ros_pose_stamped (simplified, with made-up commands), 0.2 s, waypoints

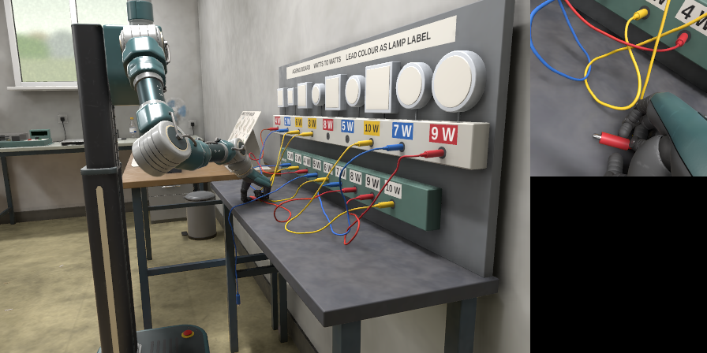R 368 -47 776, -7 26 -96, 96 28 1, 10, tips 18 29 106, 18 64 108, 6 44 75, -10 40 66, -22 39 59. Base. Camera 124 -1269 1085, 22 96 -18, 97 -23 -3
pose: {position: {x: 0.3684, y: -0.0471, z: 0.7758}, orientation: {x: -0.595, y: -0.792, z: -0.085, w: 0.107}}
gripper: {position: 0.0097}
thumb: {thumb_x: 0.0177, thumb_y: 0.0293, thumb_z: 0.1062}
index: {index_x: 0.0177, index_y: 0.0642, index_z: 0.1080}
middle: {middle_x: 0.0057, middle_y: 0.0439, middle_z: 0.0749}
ring: {ring_x: -0.0098, ring_y: 0.0402, ring_z: 0.0659}
little: {little_x: -0.0216, little_y: 0.0392, little_z: 0.0593}
base: {forward: 0.0000, left: 0.0000, turn_left: 0.000}

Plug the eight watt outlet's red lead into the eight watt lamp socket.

pose: {position: {x: 0.3677, y: -0.0471, z: 0.7744}, orientation: {x: -0.596, y: -0.791, z: -0.084, w: 0.109}}
gripper: {position: 0.0035}
thumb: {thumb_x: 0.0177, thumb_y: 0.0339, thumb_z: 0.1069}
index: {index_x: 0.0177, index_y: 0.0601, index_z: 0.1079}
middle: {middle_x: 0.0056, middle_y: 0.0438, middle_z: 0.0749}
ring: {ring_x: -0.0098, ring_y: 0.0402, ring_z: 0.0660}
little: {little_x: -0.0214, little_y: 0.0392, little_z: 0.0594}
base: {forward: 0.0004, left: 0.0000, turn_left: 0.001}
